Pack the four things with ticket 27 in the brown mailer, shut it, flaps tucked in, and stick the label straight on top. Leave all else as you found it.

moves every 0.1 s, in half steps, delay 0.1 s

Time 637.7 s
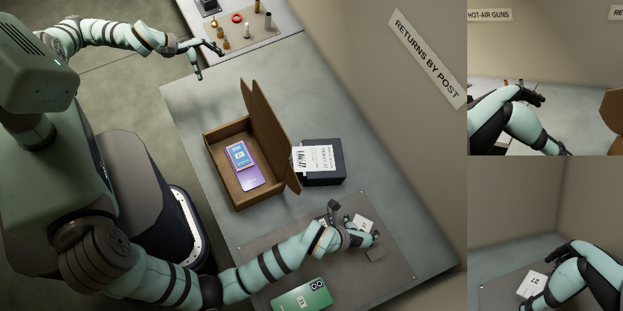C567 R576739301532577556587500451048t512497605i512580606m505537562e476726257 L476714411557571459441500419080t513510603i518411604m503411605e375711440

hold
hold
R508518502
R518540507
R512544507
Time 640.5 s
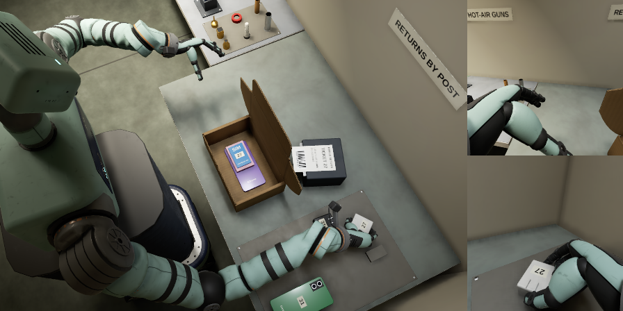C567 R578749302532577556587500451031t512508604i513568606m505537558e476726259 L476714411557571458441500419080t513510603i518411604m503411605e375711440

R490438497
R486430497e508492490
R488452497t501512499m500500498
hold
hold
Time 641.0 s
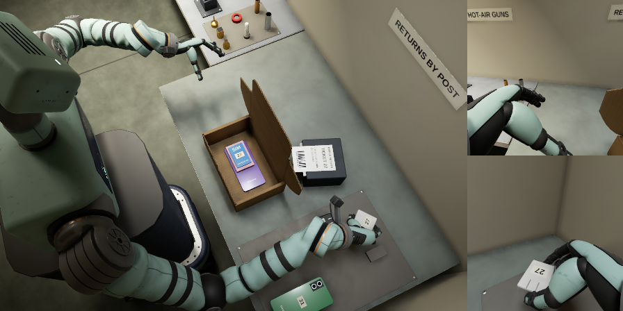C567 R576736302532577556587500450031t512509604i513568606m505537555e478725258 L476714411557571458441500419080t513510603i518411604m503411605e375711440

Rm500501499
R492494498500498500500
R458486490500490500500
R423476482500480500500
R405472477500476500500
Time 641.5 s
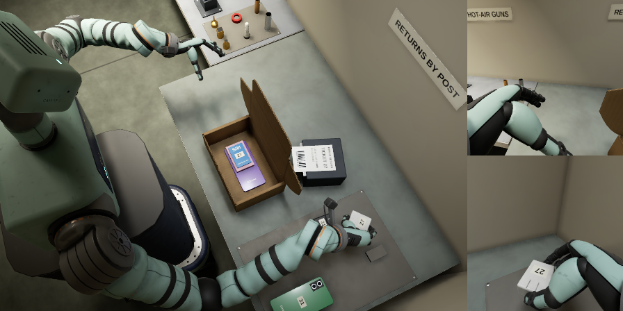C567 R570734301529577557589500455032t512509604i513568606m505538553e475726256 L476714411557571458441500419080t513510603i518411604m503411605e375711440

R403470477500476500500
R405472479502478500500
R405472481502476500500
R403474487500474502500
R404474497500474502500
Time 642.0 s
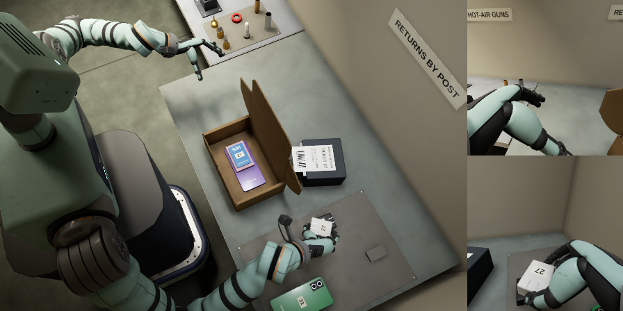C567 R544727295516577562597499475032t512509604i513568606m505538553e460729240 L476714411557571458441500419080t513510603i518411604m503411605e375711441

R409478519500472500500
R414482542500472500500
R427488562502472502500
R440492579502474502500
R448494587500474500500
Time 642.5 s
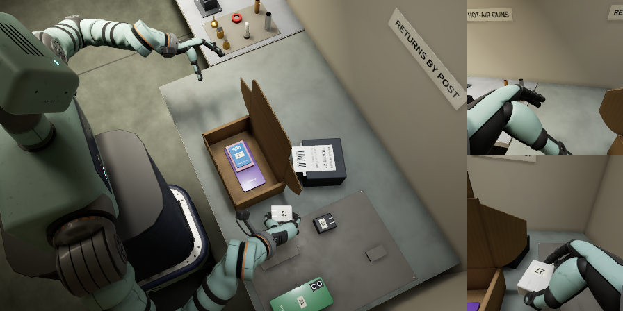C567 R521723306500577564600500500032t512509604i513568606m505538553e451728232 L476714411557571459441500419080t513510603i518411604m503411605e375711441

R451496590500476500500
R453496590502476502500
R453496590502476500500
R453496590500476500500t502512499e525514561
R453496590500476500500e525514565
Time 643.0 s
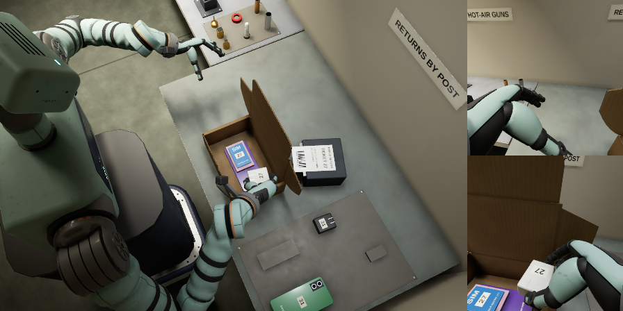C567 R508723331486577562598500522032t512509604i513568606m505538553e459731243 L476714411557571459441500419080t513510603i518411604m503411605e375711441

R453498590502476500500
R456508584502478500500
R469532565500484500500
R480556539500490500500
R491566518
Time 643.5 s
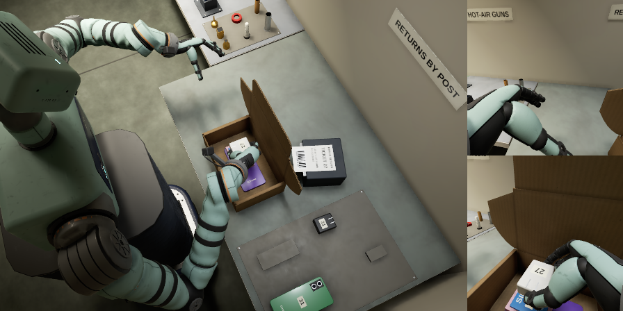C567 R497729352475577558592500540032t513509604i513568606m505538553e462734258 L476714411557571458441500419080t513510603i518411604m503411605e375711441

R500564504
R502550498
R500534496t500509500i500491499
R498518498t500503500i500497500
Rt500499500i500501500
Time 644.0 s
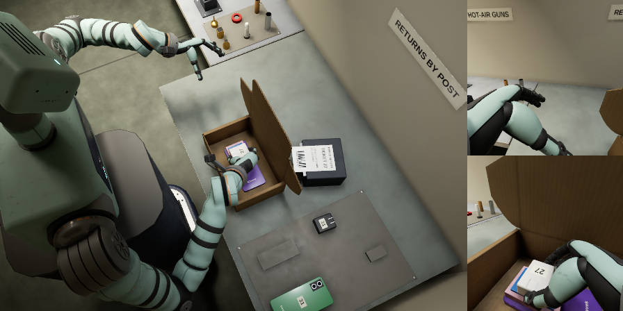C567 R497743354474577558591500541032t513508605i513568606m505538553e456736256 L476714411557571458441500419080t513510603i518411604m503411605e375711441

Rt500499500i500502500
Rt500498500i500502500
Rt500498500i500502500
Rt500495500i500505500m500500501
Rt500496500i500505500m500499504
Rm500498506
Rm500499506
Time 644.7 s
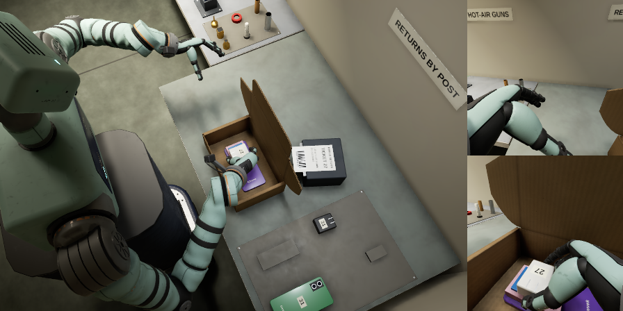C567 R497743354474577559591500541040t513503605i513575606m505537554e455736256 L476714411557571458441500419080t513510603i518411604m503411605e375711441

Rm500500505
hold
Rm500500502
Rm500500501
hold
R500492498 L504496500t500498501i500502501m500503500
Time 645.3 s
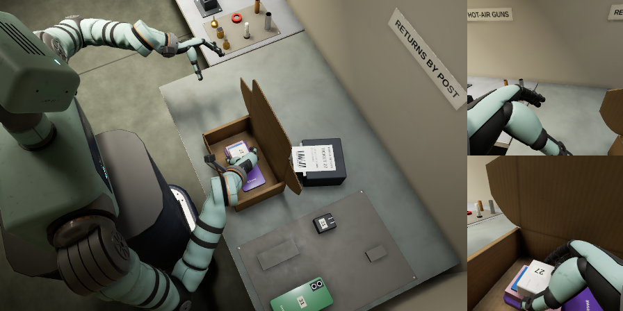C567 R497743354474577559591500541042t513502605i513576606m505536562e455736256 L476714411557571458441500419080t513510603i518411604m503411605e375711441

R500468494 L531488512500502500500t500492501i500508501m500508500
R501438490 L561482525500506500500t500489501i500511501m500512500
R505418478 L572480532500506500500t500487500i500512500m500512500
R510408466 L574478534500506500500t500489500i500511500m500512500
R508406460 L572476532500506498500t500488500i500511500m500512500
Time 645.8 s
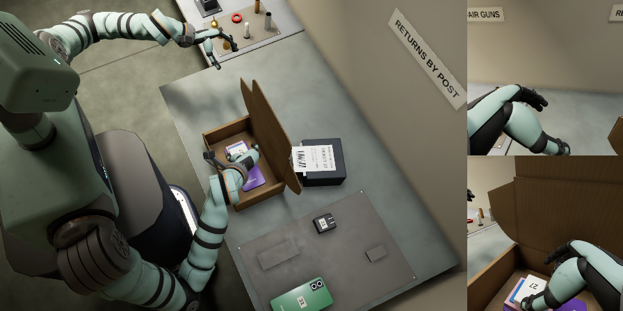C567 R498729350474577559591500540042t513502605i513576606m505536562e460734257 L490711417555571456438499421060t513497605i518424605m503424605e385709443

R506404458 L573476530500506498500t500486500i500511500m500512500
R508404458 L573478530502506498500t500498500i500501500m500502500
R508412462 L569478529502504498500t500490498i500505499m500503499
R503444476 L541486518t500499500i500503500m500503500
L512492507t500497500i500505500m500505500
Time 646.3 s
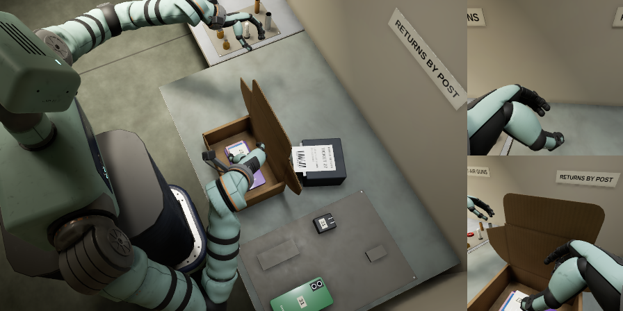C567 R500705340475577558591499540042t513502605i513576606m505536562e477724252 L509706425553571453434500425036t513484604i518435605m504435605e401704444

Lt500497500i500503500m500501500
Lt501481496i500512498m500505499
L498496498500500500500t500498500i500503500m500501500
Lt501490498i500507498m500506499
Lt499509502i500495501m500499501
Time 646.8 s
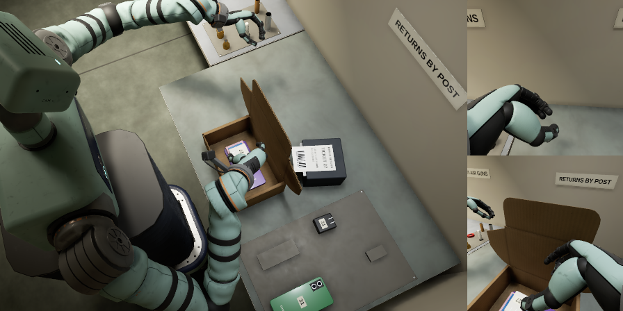C567 R500704340474577559591500541042t513502605i513576606m505536562e479722251 L509706425553571454434500425020t513475603i518444605m504440605e403703444

R500498500
hold
Lm500499500
hold
hold
B496500499
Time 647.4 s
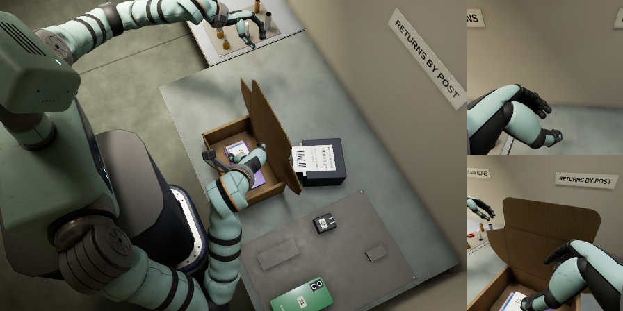C567 R500704340474577559591500541042t513502605i513576606m505536562e479722251 L510706425553571454434500425029t512482605i518440605m504439605e403703444

B484500494
B469499488
B456499484
B449499482
B450499482
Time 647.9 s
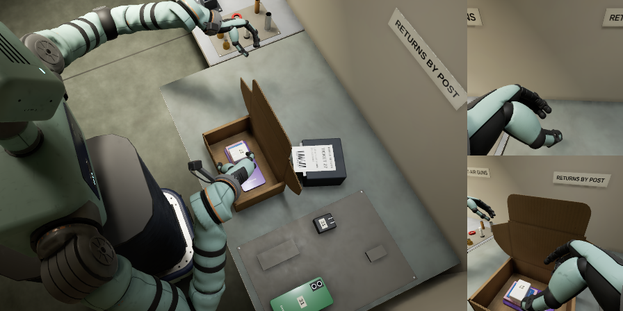C567 R491705332476577559593500538042t513502605i513576606m505536562e465722243 L503706417551571452432500427030t512482605i518440605m504439605e395703439

B458499485
R512504505500500502500 B471500489
R514504507 B487500495
hold
hold
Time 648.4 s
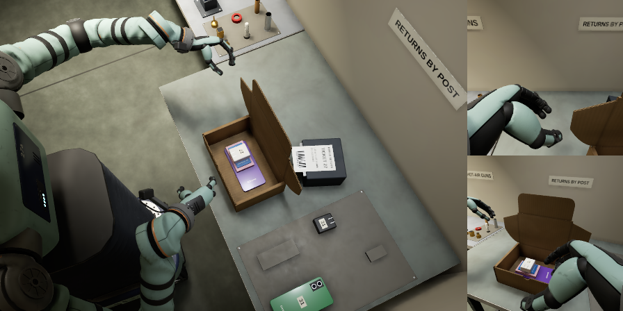C567 R471704318479577561594499533042t513502605i513576606m505536562e444722232 L487705403550571450428501430030t512482605i518440605m504439605e384703430

hold
hold
hold
hold
hold
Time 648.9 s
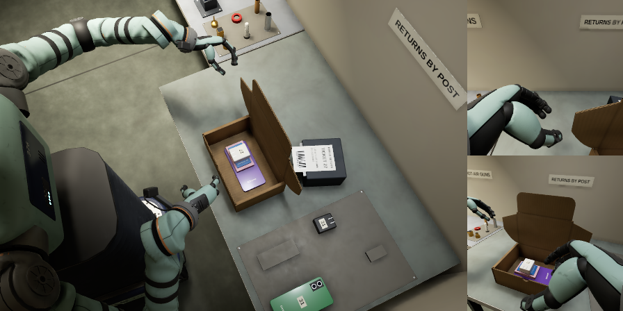C567 R473704319479577561594500533042t513502605i513576606m505536562e444722232 L489706403550571450428500430030t512482605i518440605m504439605e384703431

L502500500
hold
hold
Rt500499500i501502500m500500503
Rt500496500i502506500m499503517
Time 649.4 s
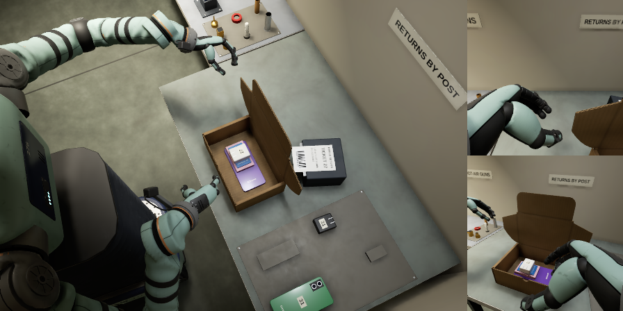C567 R473704319479577561594500533042t513502605i513576606m505536562e444722232 L489706404549571449428500430030t512482605i518440605m504439605e384703431

Rt500491500i504510500m498521536
Rt500489499i504510499m499542538
Ri503507499m499548524
Rm500528507
Rm500517500
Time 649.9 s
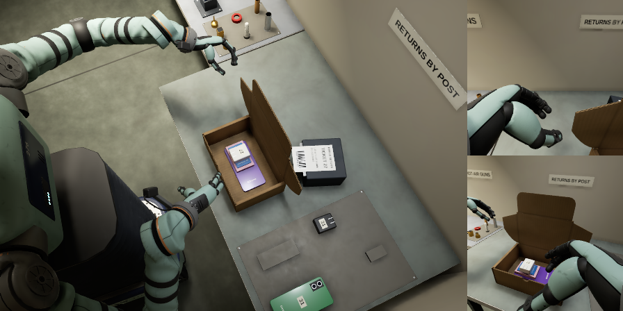C567 R473704319479577561594500533077t513491604i517588604m503573606e444722232 L489706404549571450428500430030t512482605i518440605m504439605e384703431

hold
R502494500t500502501i500498501m500498500 L500496498
R523472517496500496500t500507501i500492500m500489499 L518498491
R548448536495498490500t500511501i500488500 L537500484
R562436543493498488500t500511501i500489500m500489500 L531500486
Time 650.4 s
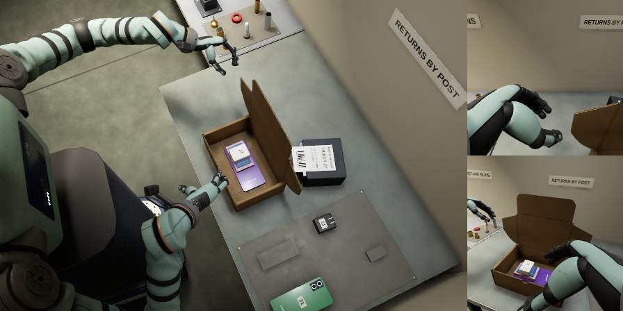C567 R475702321480578560594499533079t513492604i517584606m503583605e448720234 L491706403549571450428500430030t512482605i518440605m504439605e386703430

R562434545493498490500t500509500i500489500m500488500e569440560
R560432545493498488500t500506499i500488500m500488500e557442561
R558430545493498488500t500504498i500489500m500488500e551440561
R560432545493498488500t500508499i500495500m500495500e543440560 L496496500
R562436545493498486500t500511500i500496500m500496500e535442560
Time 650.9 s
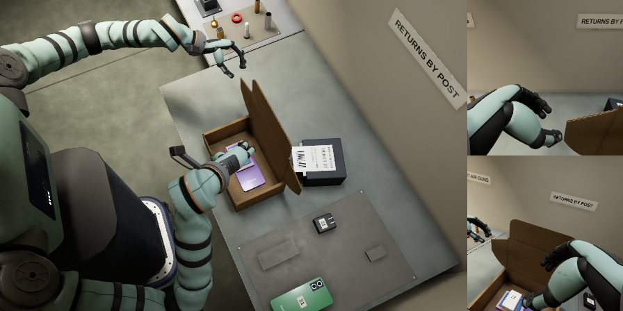C567 R493685333486584553593492536047t513505605i517565605m504565605e467703249 L495706401549571450428500430030t512482605i518440605m504439605e390704428

R568450543495498486500t500501500m500499500e525450557
R572466540495498488500t500504500i500494500m500496500e515462553
R572486536493498488500i500499500m500499500
R569500531495500488500t500505500
R545504516498500492500t500501500i500501500
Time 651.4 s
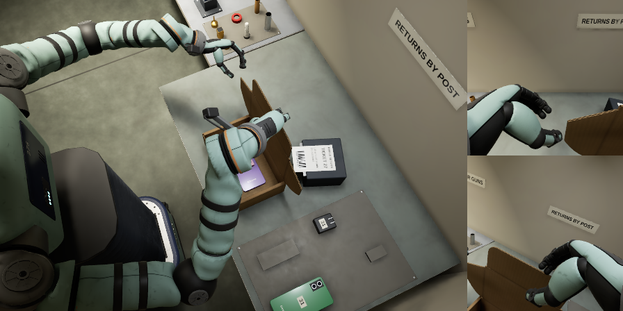C567 R513674345494589546590485540033t513514604i517559605m504560605e473689264 L495706401549571450428500430030t512482605i518440605m504439605e390704428

R516502503500500496500t500504499i500497499m500499499
Rt500501500i500499500m499500500
Rt500505500i500498500m500499500
Rt499501500i500502500m500501500
Rm500501500
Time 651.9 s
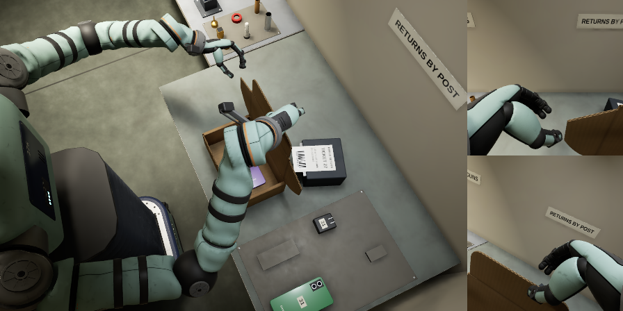C567 R519675347497589545590483540029t513518604i517559605m503560605e473688267 L495706401549571450428500430030t512482605i518440605m504439605e390704428

R496496498
hold
hold
R496514504
R494532508
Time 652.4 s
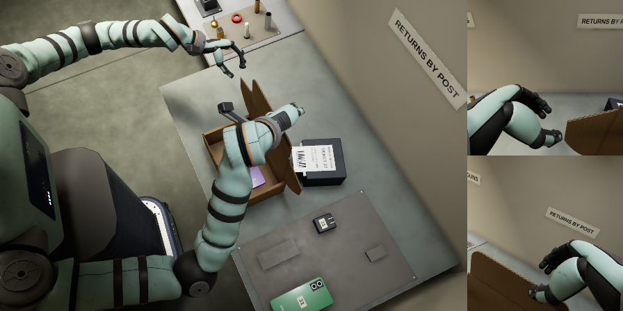C567 R519676347497589545590482540030t512518604i517560605m503561605e473688267 L495706401549571450428500430030t512482605i518440605m504439605e390704428

R494538510
R494534510
R494520506
hold
hold
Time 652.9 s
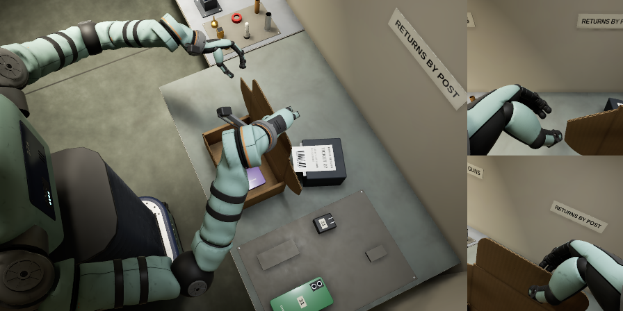C567 R518684350497589545590482540030t512518604i517560605m503561605e471694267 L495706401549571449428500430030t512482605i518440605m504439605e390704428

Rt500502500i500498500m500498500
Rt500504500i500496500m500496500
Rm500496500
Rt500504500i500496500m500496500
Rt500503500i500496500m500496500
Rt500503500i500496500m500496500
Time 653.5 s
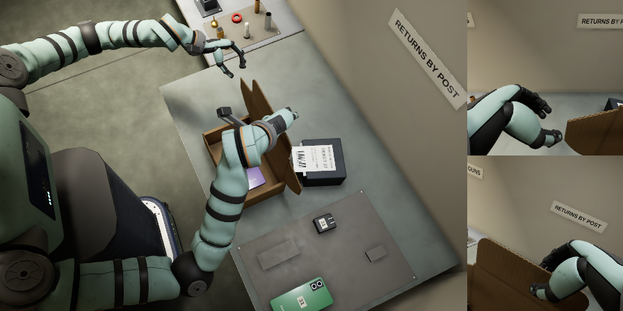C567 R518684350497589545590482540021t513523604i517556605m503556605e471694267 L495706401549571450428500430030t512482605i518440605m504439605e390704428

Rt500503500i500496500m500496500
Rt500503500i500496500m500496500
Rt500503500i500496500m500496500
Rt500503500i500496500m500495500
Rt500504500i500496500m500495500
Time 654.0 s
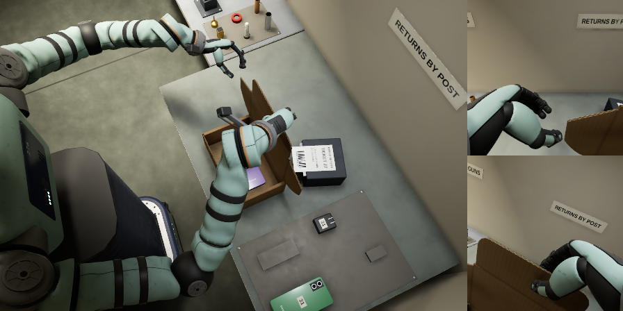C567 R518684350497589545590482540010t513527604i517550605m503550605e471694267 L495706401549571449428500430030t512482605i518440605m504439605e390704428

Rt500504500i500495500m500495500
Rt500504500i500495500m500495500
Rt500504500i500495500m500496500
R498498498500500498500t500502500
R494498496507500486500t500503499i500497499m500499499
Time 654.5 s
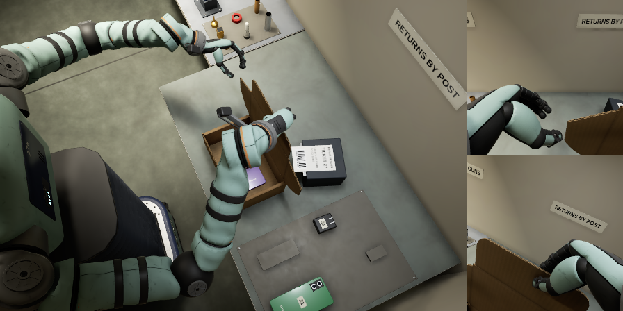C567 R518684350497589545590482540001t513531605i518544606m503543606e471694267 L495706401549571450428500430030t512482605i518440605m504439605e390704428

R488500493513500473500t501507497i500495497m501498498
R486500493514500467500t501511496i500494497
R486500493514500467500
R486500493516500467500i499492497m500497499
R486500493516500467500
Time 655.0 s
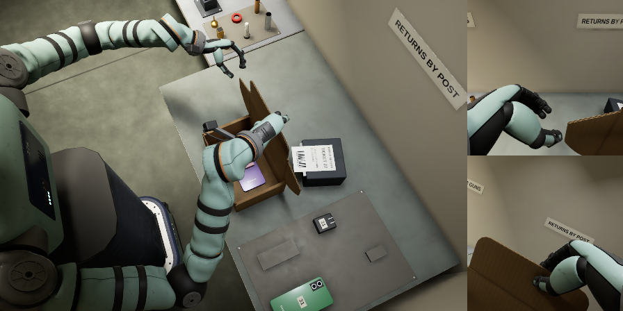C567 R516684349520581555582455536000t514532604i518544606m504543605e467703262 L495706401549571449428500430030t512482605i518440605m504439605e390704428

R488502493516498467500
R492502496516498467500
R492502496516500467500
R490504496516500467500
R488506493516500465500
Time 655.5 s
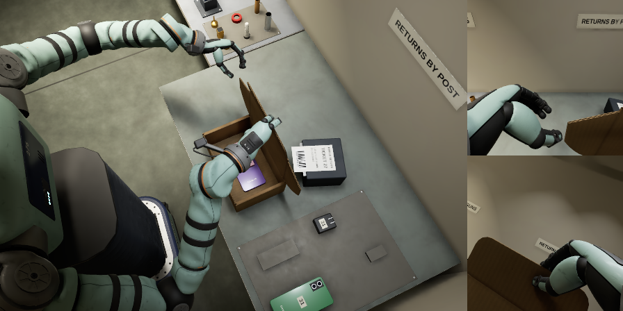C567 R514685348543563565563428528000t514531604i518546606m504542605e459714256 L495706401549571450428500430030t512482605i518440605m504439605e390704428

R484510491516500467500
R477518489513500473500
R471524487509500480500t498510497m500499500
R471532487504500490500
R475536489
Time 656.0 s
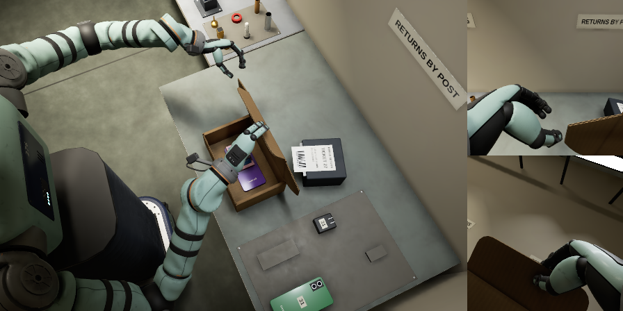C567 R508688346555543571543412520000t514534603i518547606m504544606e447725253 L494706401549571450428500430030t512482605i518440605m504439605e390704428

R482542491t498505498i499489495m500495497
R488546493
R496548498i498489496m501492496
R502546500t500507497i499492497
R504532500t501510497i499494498m501493497
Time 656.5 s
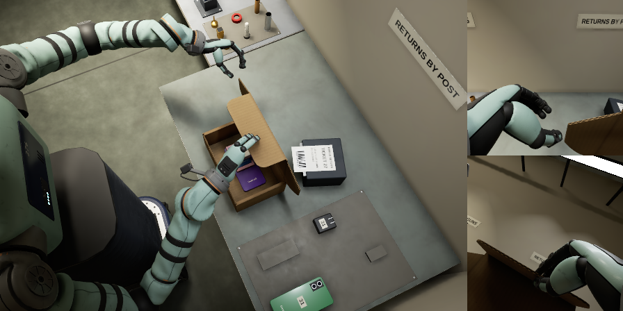C567 R504698344556542571542411519002t512531604i518543605m504548607e437732251 L495706401549571449428500430030t512482605i518440605m504439605e390704428

hold
R504510502
hold
hold
Rt502507498i499494498m500491497
Rt501502499i500498499m500497499
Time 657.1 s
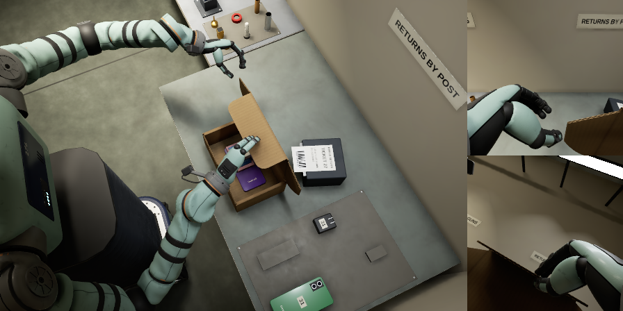C567 R504700344557541571541411519004t512531604i518545606m504551607e434733251 L495706401549571450428500430030t512482605i518440605m504439605e390704428

Rt500499500i500501500m500501500
Rt500499500m500501500
Rt500498500i500501500m500501500
R502502500500500502500t500497500i500501499m500501499
Rt500494500i500506499m500504499
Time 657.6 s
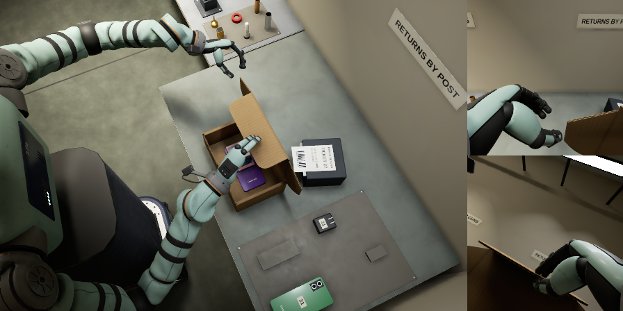C567 R504701344556542571542411519010t512529604i518548606m504554608e434733251 L495706401549571450428500430030t512482605i518440605m504439605e390704428

Ri500509498m500504498
Rt501497500i499508498m499502497
Ri499505499
R500496496t501496500i499506499m499500498
R497480482t500494500i500504500m499501498
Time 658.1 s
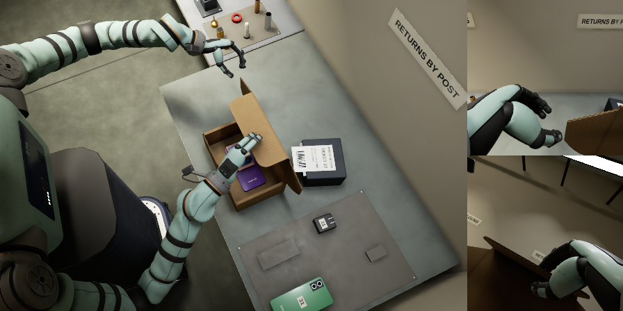C567 R504701344556542571542411519023t512524604i517558604m504560605e434733251 L495706401549571450428500430030t512482605i518440605m504439605e390704428

R494464466t500495500i501502501m499501499
R492456458500500504500i501499501
R494456456500500506500m500499500
R511466450501502516500m500499501e530472457
R527480445503504528500m501499501e534466454
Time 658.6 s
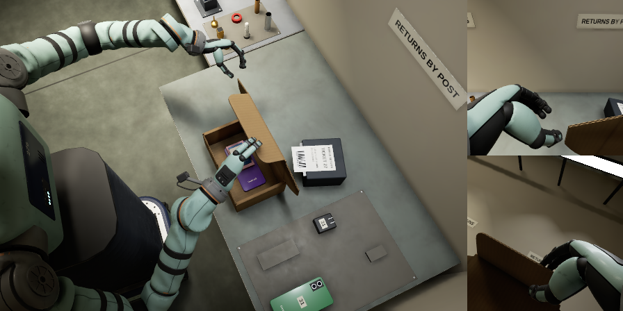C567 R503692336555544571545413520030t512519604i518561605m503562604e438729243 L495706401549571449428500430030t512482605i518440605m504439605e390704428

R537492448502504534500
R539496450500504536500
R541498450500504536500
R541500450502504536500
R540500454500504534500
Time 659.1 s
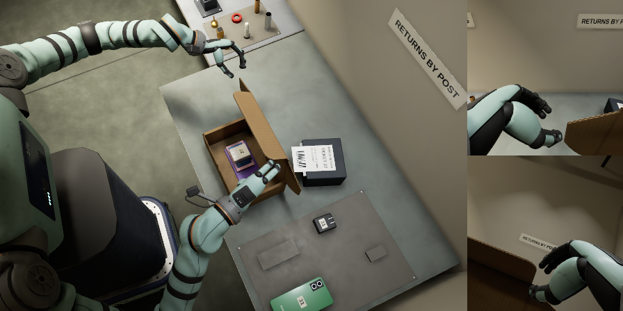C567 R512691322541558570570431516030t512518604i518561605m504561605e447719231 L495706401549571450428500430030t512482605i518440605m504439605e390704428

R540504458500504534500
R542510462500506536500
R546514468500506536500
R547518476500504536500
R549524480500504536500
